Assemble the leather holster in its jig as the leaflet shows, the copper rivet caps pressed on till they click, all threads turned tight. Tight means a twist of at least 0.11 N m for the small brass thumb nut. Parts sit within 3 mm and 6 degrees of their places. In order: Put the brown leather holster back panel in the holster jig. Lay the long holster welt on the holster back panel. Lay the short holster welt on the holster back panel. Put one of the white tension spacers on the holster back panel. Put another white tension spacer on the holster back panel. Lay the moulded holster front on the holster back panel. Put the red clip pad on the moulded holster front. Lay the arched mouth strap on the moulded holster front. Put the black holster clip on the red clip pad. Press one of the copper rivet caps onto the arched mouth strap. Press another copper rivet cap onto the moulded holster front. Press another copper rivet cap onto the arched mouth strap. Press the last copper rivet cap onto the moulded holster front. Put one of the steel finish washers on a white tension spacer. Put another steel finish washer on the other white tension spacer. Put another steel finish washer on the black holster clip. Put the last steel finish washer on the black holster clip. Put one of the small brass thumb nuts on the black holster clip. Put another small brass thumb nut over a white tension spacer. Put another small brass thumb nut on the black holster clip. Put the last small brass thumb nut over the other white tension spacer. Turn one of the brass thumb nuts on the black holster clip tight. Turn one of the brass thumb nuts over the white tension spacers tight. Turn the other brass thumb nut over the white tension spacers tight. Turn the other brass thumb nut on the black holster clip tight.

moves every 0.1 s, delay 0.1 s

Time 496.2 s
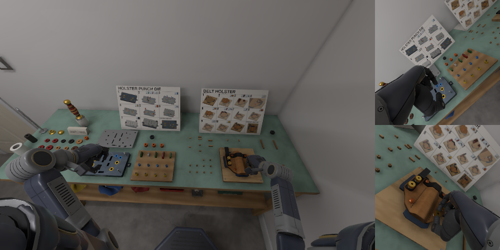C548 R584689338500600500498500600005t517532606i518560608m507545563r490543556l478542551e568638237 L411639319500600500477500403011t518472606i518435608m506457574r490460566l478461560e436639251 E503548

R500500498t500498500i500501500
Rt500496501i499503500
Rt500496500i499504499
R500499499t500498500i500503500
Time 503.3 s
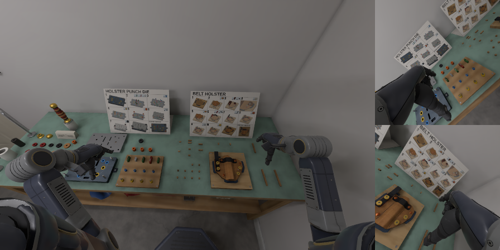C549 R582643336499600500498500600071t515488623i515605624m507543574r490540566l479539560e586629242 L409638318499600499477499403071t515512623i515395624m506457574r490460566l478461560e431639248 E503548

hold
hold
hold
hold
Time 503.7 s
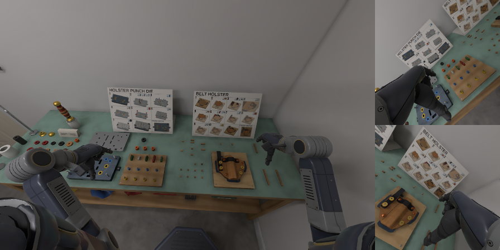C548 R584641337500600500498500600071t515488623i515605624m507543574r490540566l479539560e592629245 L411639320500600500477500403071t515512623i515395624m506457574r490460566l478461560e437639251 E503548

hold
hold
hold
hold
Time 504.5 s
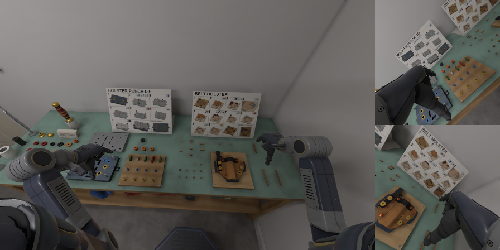C548 R583642337500600500498500600071t515488623i515605624m507543574r490540566l479539560e590629244 L410639319500600500477500403071t515512623i515395624m506457574r490460566l478461560e435639250 E503548

R499507499e500508500 L499507499e500508500
R499514499e501516501 L499514499e498516501
R500520499e500520500 L500520499e500521500
R501524499e497522498 L500525499e504521498
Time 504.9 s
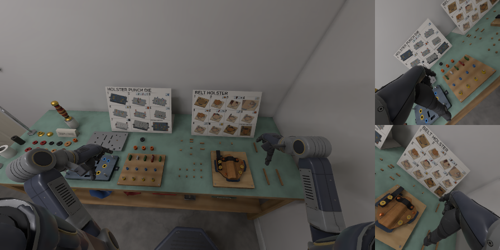C548 R583642337500600500498500600071t515488623i515605624m507543574r490540566l479539560e590629244 L410639319500600500477500403071t515512623i515395624m506457574r490460566l478461560e436639250 E503548

R500524499e497522498 L500524499e504521498
R500521499e500520500 L500520499e501520500
R500519498e501519500 L500519499e499520500
R500518498e501520501 L500519499e499520500
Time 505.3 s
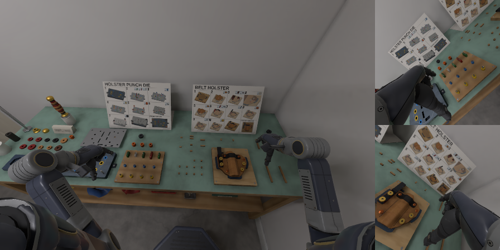C548 R583644337500600500498500600071t515488623i515605624m507543574r490540566l479539560e589630244 L411641319500600500477500403071t515512623i515395624m506457574r490460566l478461560e437639250 E503548

R500519499e500520501 L499519499e499520500
R500519500e501519501 L499519499e499520501
R500520499e500520500 L500520499e500520500
R500519499e500520500 L500519499e500520500
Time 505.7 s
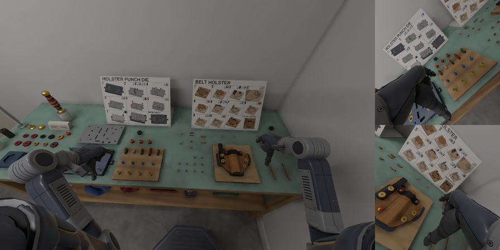C548 R584644337500600500498500600071t515488623i515605624m507543574r490540566l479539560e589630244 L410641319500600500477500403071t515512623i515395624m506457574r490460566l478461560e437639250 E503548

R500518499e501519501 L500518499e499520500
R499515499e503518502 L500515499e496519502
R499509499e505514503 L500509499e495516503
hold
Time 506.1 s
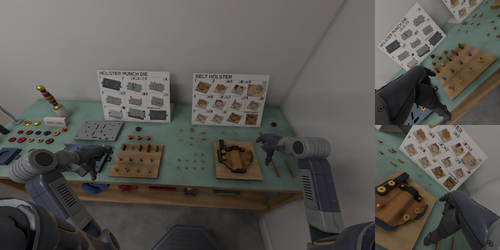C548 R583643337500600500498500600071t515488623i515605624m507543574r490540566l479539560e590630244 L411640319500600500477500403071t515512623i515395624m506457574r490460566l478461560e436639250 E503548

L500500499
hold
hold
hold
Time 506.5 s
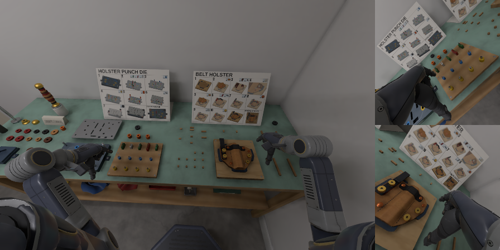C548 R583642337500600500498500600071t515488623i515605624m507543574r490540566l479539560e591629244 L411639319500600500477500403071t515512623i515395624m506457574r490460566l478461560e435639251 E503548

hold
R500500499
hold
Rt500505501i500498500 Lt500495502i500501501
R493502496500493500500t500515501i500490501 L509499501500502500500t500487502i500510502
R485505492500483500500t500516501i500488501 L521498505500504500500t500486501i500512501
R478507488500475500500t500513500i500489500 L534496508500505500500i500514501
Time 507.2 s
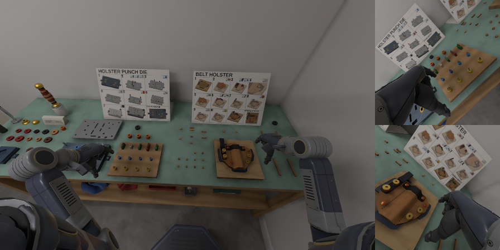C548 R581643336500600500490500600057t515498624i515597626m507543574r490540566l479539560e590629244 L414639320500600500475500403058t515502625i515401625m506457574r490460566l478461560e436639250 E503548

R473509486500469500500t500513500i500489500 L543495510500507500500t500492499i500511500
R475509487500471500500t500514500i500488500 L547495511500508500500t500489500i500512500
R480507489500477500500t500514500i500489500e506496498 L548496512500507500500t500486500i500511500
R487504493500486500500t500511500i500489500 L549497512501507499500t500488500i500511500
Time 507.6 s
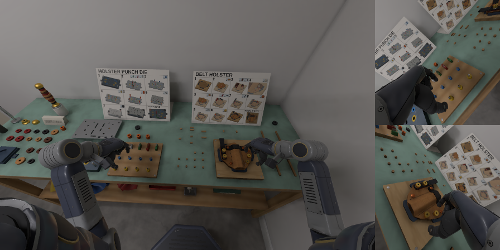C548 R571646331500600500450500587033t515515624i515582626m507543574r490540566l479539560e590630241 L433637325500600499465499406037t515490625i516418626m506457574r490460566l478461560e437639251 E503548

R496501497500495501500t500508500i500488500 L549498510501507499500t500491500i500512500
Rt500508500i500488500 L549499509500507500500t500492500i500512500
R500499499500500500500t500501499i500496499r500500499 L549500510500507500500t500491500i500506500
Rt500499500i500498500 L549500510501507499500t500500499i500503499
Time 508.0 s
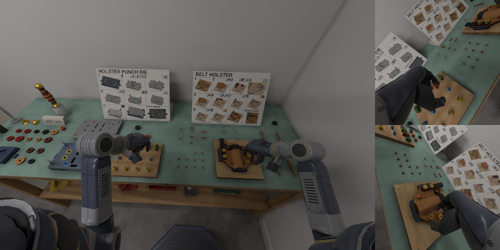C548 R568647330500600500443500582015t515526624i515568626m507543574r490540566l479539560e591629241 L455636330499600499455499411018t515477625i516432626m506457574r490460566l478461560e437639254 E503548

Rt500499500i500498500 L549501509501507499500t500495499i500508498m500500499r500500499l501500499e491496518
Rt500505499i500494499m500500499l500500499 L549502508500507500500t500497500i500502500m499500500r500499500l501500500
Rt500500501i500499500m499500500l500500499 L549503508500507500500t500496500i500502500
Rt500501500i500499500l501500500 L549504508501507499500t500501501i500497501m500500501r500500501
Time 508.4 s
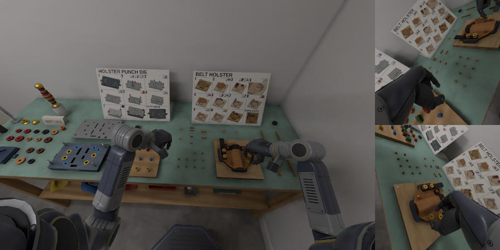C548 R568647330500600500443500582012t515527624i515564625m507543573r490540566l479539559e591629241 L477637335499600499446499416010t515472624i516437625m506457574r490460566l479461559e433637263 E503548

Rt500504499i500496499m500500499r500501499l501500500 L549505507501507499500t499500500i499498500
Rt500501500i499500500m500500501r500500501l500500501 L549505507500507499500
Rt500504499i500497499m500501500r499500500l499500500 L548505507500507499500t500499500
Rt501507499i501494499m500500498r500500498l500500498 L548506506501506499500
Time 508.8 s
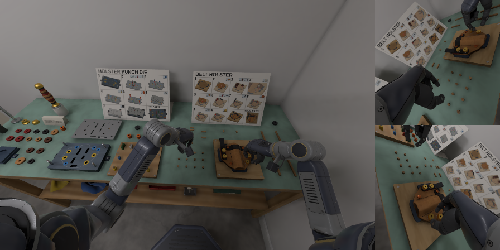C548 R568647330500600500443500582010t515528624i515564625m506543573r490540566l479539559e591629241 L499639339499600499437499423011t515472624i515435625m506457574r490460567l479461560e434633276 E503548

Rt500499500i500501500m500500501r500501500l501500500 L549507506501506499500
Rt500497501i500504501r500500501l501500501 L549508506500506499500
Ri499505501 L548508506500506499500
L547508506501506499500e521485523
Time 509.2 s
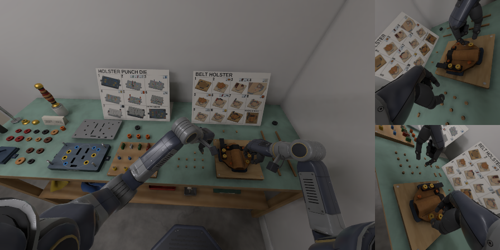C548 R568647330500600500443500582009t515529624i516564625m506543574r490540566l479539559e591629241 L521643341499600499430499429011t515472625i515435625m506457574r490460567l479461560e442628288 E503548

L546508505501506499500e522484521
L538507504500505499500
L529505503500504499500
L516503502
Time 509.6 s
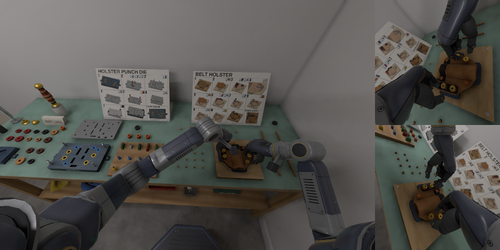C548 R568647330500600500443500582011t515528624i515565625m506543575r490540566l479539560e591629241 L540647343499600499424499435011t515472625i515435625m506457574r490460567l479461560e452621297 E503548

L504500501501501499500
L499499500
hold
hold
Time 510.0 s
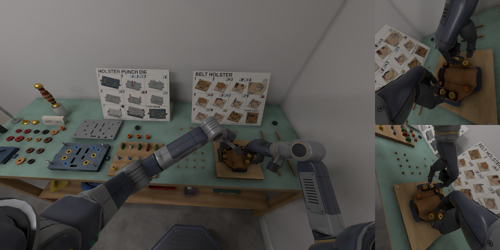C548 R568647330500600500443500582011t515528624i515565625m506543575r490540566l479539560e591629241 L543647344500600500423500437011t515472625i515435625m506457574r490460567l479461560e455619298 E503548

R499505499 L498503500
R498510499 L497506500
R498510499 L497507500
R499508499t500504500i500497500 L498507500t500496500i500503500
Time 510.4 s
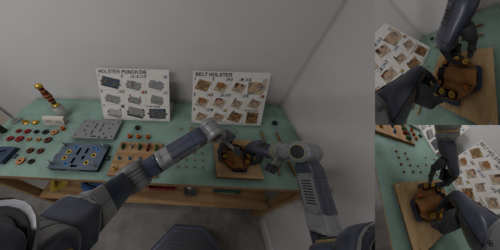C548 R568650330500600500443500582011t515528624i515565625m506543575r490540566l479539560e589630240 L543649344500600500423500436011t515472625i515435625m506457574r490460567l479461560e454620297 E503548

R499506499t500505499i500497499m500500499 L499506499t500496499m500500499r500500499
R499504499500504500500t500503500i500498500 L499504499500503500500t501490498i501508498m500500498r500500497l500499498
R499502499499522500500t500504499i500496499 L499502499500521500500t500498500i500501500m500499500r500500499l500499500
R499501499500541500500t501510497i502490497m500500497r500500497l500500498 L499500500500540500500t501493498i501506498m500500499r500500499l500500499
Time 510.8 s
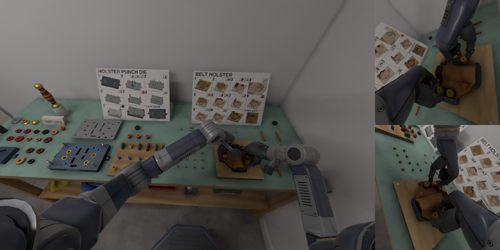C548 R568653330500600500449500586006t515532624i515562625m506543574r490540566l479539560e586631239 L543652344500600500419499442004t515467624i516439625m506457573r490460565l479461559e453621297 E503548

R499499499500550499500t502517494i503484494 L498500500500548500500t501486496i502512496m500500497r500500497l500500498
R499498499500552499500t502515495 L498499500500549499500t501484495i503515495m500500498r500500498
R499498499500549499500t501507498i501494498r500500501 L499499499499547499500t500493498i501507498l501500500
R499499498500544499500t500499500i499501500m500500502r500500502l500500501 L500499499500543500500t500502500i500499500m500500502r500500502l500500502
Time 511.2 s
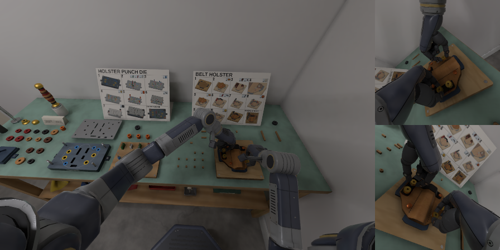C548 R568653330499600500521501598003t514533623i516560624m506544571r490540563l479539558e560639236 L543652345499600500400499509003t516465624i516438625m507456571r490460563l479460557e455613304 E503548

R499499498500539499500t500498500i499502500 L500499499500538500500t499504500i499498500
R500499499500513500500l500500501 L500499498500512499500
R500499499500480500500 L500499498500481500500t500502500
R498499498500463500500e484501490 L497499498500464500500i500501500
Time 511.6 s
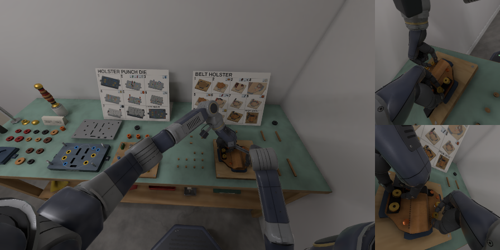C548 R568653329499600499551501586007t514531624i516562624m506544573r490540565l479539559e562639239 L542652344500600500408500540008t515469624i515436625m507456573r490460565l478460559e463604309 E503548

R497498499501454500500e507499496 L498498498500456499500e478533478
R500500498501449500500t501501501i500504501m500500501r500500501l500500501e528497503 L500499498500451500500t499499501i500498501m500500501r500500501l501500501e491535470
R501500499501447500500t501502500i500499500e548492507 L501499500500449500500t499497500i500502500
R501499500501449500500t501508498i501492498m500500498r500501498l501500498 L501499500500451500500t500491498i501509498m500500498r500500499l500500498
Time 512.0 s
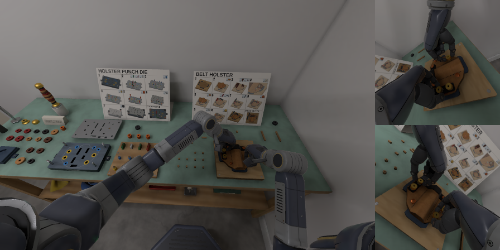C548 R568653329500600499482501598008t514531624i515565625m506544574r490540566l478539559e563639237 L543652344500600499404499472008t516469624i515435626m507456574r490460565l479461559e456618300 E503548

R500498500501479500500t502515495i502484495m500500497r500500497 L500499499501481500500t501484494i502518494m500500497r500500497l500500497
R499499499500522501500t502516495i503485495m500500497r500500497 L500500499501521500500t502483494i503516494m500500497
R497499499500546501500i502486495m500500497r500500497l501500497 L498500500500544500500m500500497r500500497l501499498
R497498499500553500500m500500497r500500497 L497499499500551500500m500500497r500500497l501499498
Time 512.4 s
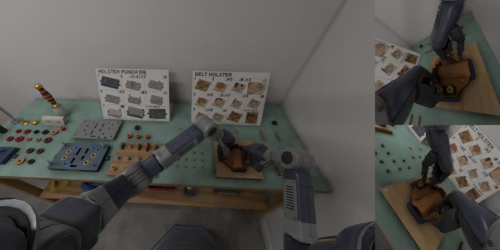C548 R568653330499600500476500597003t515534623i516561624m507544571r490540563l479539557e570637239 L542652345499600500406500467003t515466623i516440625m507456571r490460563l479460557e454621296 E503548

R498499500500552499500t501509498i500492498m500500499r500500499l500500499 L499499499500550500500t501491498i501508498m500500499r500500499l500500499
R500499499499546499500t501501500i501499500m500500502r500500502l500500502 L500500499499545500500t499500500i500502500m500500502r500500501l500501501
R500499498499542500500t501499500i501501500m500500502r500500502l500500502 L500499498499541500500t500502500i499500500r500500502
R500500499500519499500 L500499498500518500500t500502500i500500499
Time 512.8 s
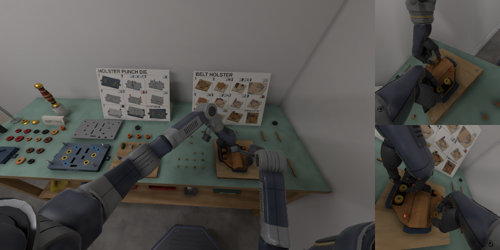C548 R568653329499600499548501588004t514533624i516562625m507544570r490540563l479539557e555640238 L543652345500600500407500537004t515466624i516438625m507456570r490460562l479460556e462609306 E503548

R499499499501485499500 L499499499500485500500
R498498498500464500500 L497499498500465500500
R498498499501454500500e507499498 L498499498500456499500
R500500500501448500500t500500501i498504501m500500504r500500503l500500503 L500499498500451499500i499497501m499500503r500500503l500500503e486533472
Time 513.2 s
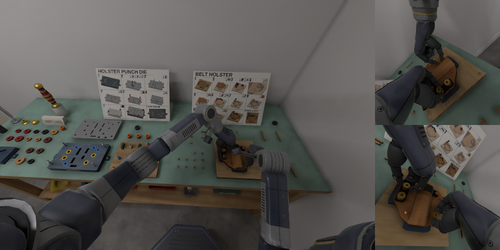C548 R568653330499600499524501597006t515532624i517563625m507544571r490540563l479539557e554640238 L543652344499600500401499513006t515468624i516437625m507456571r490460563l479461557e460611305 E503548

R502501499500446500500t500504499i499498499m500500503l500500502 L501499499500448500500t500498500i500501500
R502500498500447500500t501511497i501491498m500500499r500501499l500500499 L501500500500449501500t501492498i501508498m500501500r500499500l501500500
R501499499501479501500t502517494i503484495r500500497 L500499500501480500500t501485495i502515495m500500497r500500497l501500497
R499499500501523501500t501515495m500500497l501500497 L499499499501522500500t502484495i502515495
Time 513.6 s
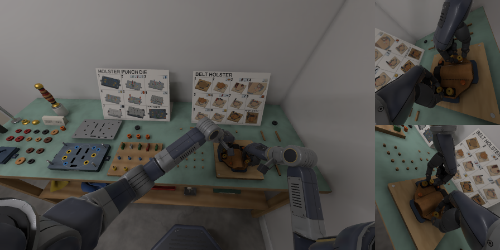C548 R568653330501600500452501588003t516535623i516562625m507544572r490540564l479539558e577635239 L543652344500600499416500445004t515466624i516438624m506457573r490460564l479461558e456623294 E503548

R496499499500547500500t501515495i502485495m500500497r500500497l501501498 L497499500500545500500t502484495m500500497r500500497l500500497
R497498499500554499500m500500497l501501498 L498499500500552500500m500500497r500500497
R499499499500552499500t502508498i501493498m500500499r500500499l500500499 L499499499500550500500t500493498i501507498m500500499r500500499l500500499
R500499499500545500500t501500500i500501500m500500502r500500502l500499501 L500499499499544500500t499501500i500501500m500500502r500500502l500500501
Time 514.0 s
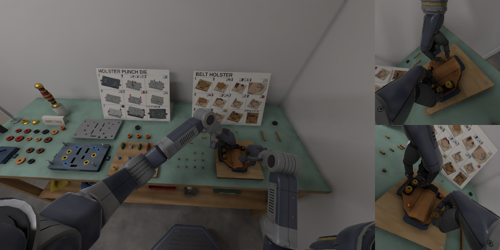C548 R568653330500600500518500598003t514534624i516561624m507544568r491540561l479540555e557640237 L543652345499600501400499507002t516465623i516438624m506456569r491460560l479461555e458616301 E503548

R500500499499540500500t501499500i500502500 L500500499499539500500t499502500i500500499m500500502r500500502
R500499499500518499500 L500499498500517499500
R500499499500485499500 L500499499500485500500i500501500
R498499498500464500500 L498499499500465500500
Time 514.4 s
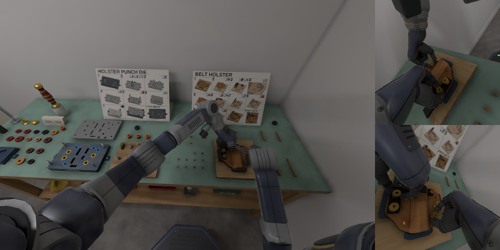C548 R567653329499600499553501585006t514532624i517563625m507544570r491540563l479539556e560639239 L542652344500600500409500542006t516468624i516438624m506456571r491460562l479461556e465605307 E503548

R498499499501454500500 L498498498500456499500
R500499499501448500500t500500501i498503501m499500504r499500503l500500503 L499499498500451500500t500500501i500497501m500500504r499500504l500500504
R501500499501447500500t500504499i499497499m499500503 L500500499500449500500t500497499i500504499m500500503r499500503l500500503
R502500499500448500500t501512497i501490497m500500499r500501499l500501500 L501500500500450500500t501490497i502511497m500500499r500499500l501500500
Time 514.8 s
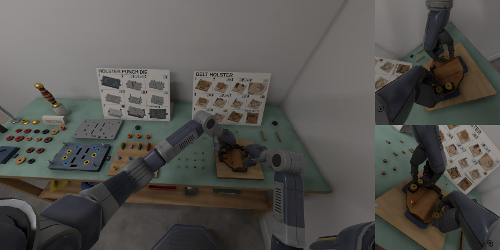C548 R568653330500600500484500599007t515532624i516565625m506544573r490540565l479539558e562639238 L543652344499600500403499475006t515467624i516435625m506457573r490460564l479461558e457618299 E503548

R501499500500476500500t502518494i503484495m500500497r500500497l501500497 L500499500500477500500t502483494i503518494r500500497l501500497
R500499500500520500500t501515494m500500497r500500497l501500497 L500499499500519500500i502515495m500500497r500500497
R498499499500546500500t500515494i502485495m500500497r500500497l501500498 L498499499500545500500m500500497r500500497l500500498
R498499499500553500500m500500497r500500497l500500498 L498499500500552500500t502485495i501511496m500500497r500500497l500500498
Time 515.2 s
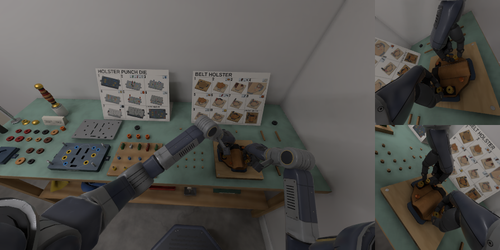C548 R568653330500600499476501597002t516535623i517562624m506544570r490540562l479539556e572637239 L542652344499600500406499467003t515466623i516439624m506456570r490460562l479461556e455622296 E503548

R499499500500552499500m500500497l500500498 L499499500500549500500t502484494i502514495m500500497l500499498
R500499499500546499500t503515495m500500497r500501497l500500498 L500499499500544499500t501485495m500500497r500499497l501499498
R501499498500541499500 L500499499499540499500m500500497l500499498
R501499498500531499500m500500497r500501498l500501498e539497514 L500499499499529500500m500500497r500499498l500499498
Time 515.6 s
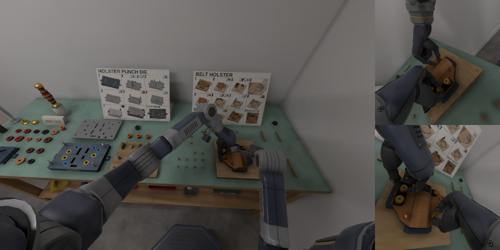C548 R568653329499600499547501588002t515535623i516562624m506544566r490541559l479540553e555640238 L543652344500600500407500537002t516465623i515438625m507456566r490460559l479460553e462610305 E503548

R501498499501515499500 L500498498500514500500
Rm500501498r500501498 Lt500488496i502512496m500499498r500499498l500499498
Lt499494498i501507498
Rt502516494m500501499r499501499l500501499 L498499499t499496499i501505499r499499499
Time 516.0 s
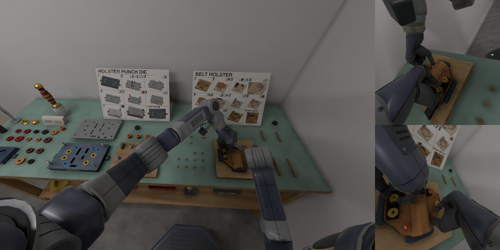C548 R568653329500600500564500576003t516535624i516561624m506544563r490542557l478541552e563639241 L543651344500600500416500554003t516465623i515438625m507456563r490459557l478458551e468602308 E503548

Lr499498499
Rt501513496i501490497 Lt500496499i501505499r500499500
R499499499500499500500t500504499i500496499r501500500 L499499499500499500500t500499499i500502499
R499499499500495500500t500499500i500501500l500499501 L499500499500495500500t500501500i500500499r501501500
R499500498499481500500t500498500i500501500 L499500499500481500500t500502500i500498500r500501500
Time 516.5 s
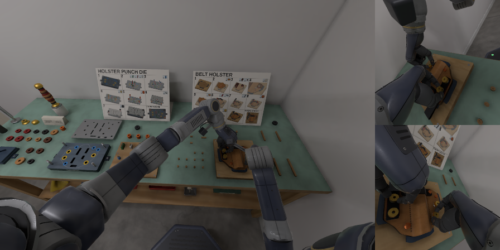C548 R568653330500600500564500577004t516535624i516562625m506545563r490542556l478541551e563639241 L543651344500600500416500554004t516465624i515437625m507455563r490457556l478458551e468602308 E503548

R499500498499466500500 L499499499500467500500i500499500
R499499499501458500500 L498499499500460500500
R499499499501452500500 L499499499501455500500
R499500499501448500500i499501500m500498511r499498510l501499508 L500500499501451500500t500501500i500499500m499501511r500501510l501503509
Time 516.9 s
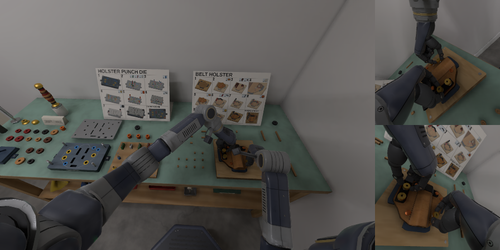C548 R568653330500600499524501597007t516532624i516564625m506545563r491542556l478540552e555640237 L543652345500600500401500513007t516467624i515435625m507455563r490458556l478458551e459613303 E503548

R501500499500447500500t500507498i500494498m500498510r499498508l501499506 L501500498500449500500t500496499i501505499r500501509l501503508
R501499499500457501500t501514496i502487496m500500504r499500503l501500502 L501499499500458499500t500490497i501511497m500500505r500500504l500501504e499512486
R500499499500496501500t501517495i502485495m500500497r500500497l501501498 L500499499500496500500t499501501i499501501m500500503r500500503l500500502
R499499500500534500500r500500497 L499499499500532500500t501499500i500499500r500500502
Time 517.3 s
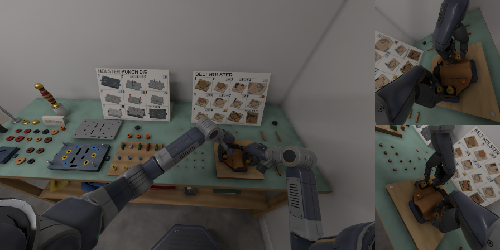C548 R568653330500600500452500588003t517534623i516561624m506543571r490540564l479540557e578635240 L543652345500600500416500445004t515466623i516438624m506457572r490459564l479461558e455622295 E503548

R499499500500550499500t499515495m500500497r500500497l500500498 L498499500500548500500t502491498i501505499m500500499r499500500l501500500
R500499499500553499500t499513496i502489497m500500498l500500498 L498500501500552500500t501487496i502512496m500500498r500500498l501500498
R500499499500549500500t500505499i501495499m500500499r500500499l500500499 L500499500499548500500t500492497i501510497m500500498r500500498l500500498
R500499498500543500500t501499500i500500499m500500502r500500502l500500501 L500499499499542500500t499501500i500504499m500500501r500501500l500500501
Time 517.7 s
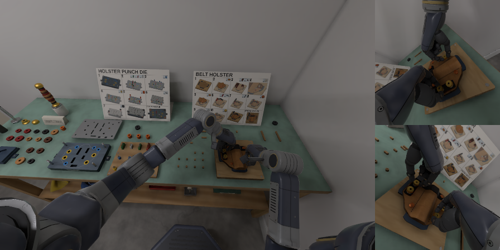C548 R568653330499600500515501599001t516535624i516561624m507543567r490540560l479540554e555640238 L543652345499600500400499503002t516464623i516436625m506457572r490459564l479461558e458614303 E503548

R501499498500536499500t502498500i500501500m500500502r500500502 L500499498500536499500t499507501i500499500m500500502r500500502
R501500498500509499500 L500498498500509499500t499507501i500498500
R499500499500478500500 L499499498499478500500t499507501i500498501m500500502l500500501
R498498499500461500500 L497499498500463500500t499503501r500500501l500500501
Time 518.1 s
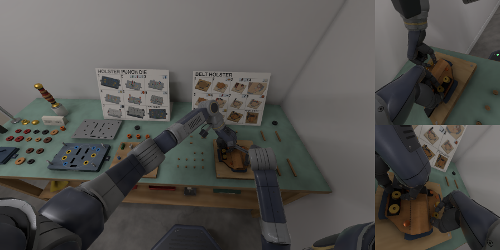C548 R568653329499600500555501584005t518532624i516562624m507543569r490540561l478540555e558639238 L543652345500600500410500544008t516469624i515436625m506457573r490460565l479461559e464605307 E503548

R498498499501453499500t499502499e513499499 L498498498500455500500
R500500499501448500500t497499500i499502500m500500506r500500505l501499504e539496502 L500499498500451500500t500495500i500505500e487530474
R501501498500447501500t498505499i500496499m500500505r500500504l501499503 L501499499500450500500t501494499i501507499
R501499499501451501500t499512497i501489497m500501500r500501500l501500500 L502499499500452500500t501488497i501512496m500500497r500500497l500500498
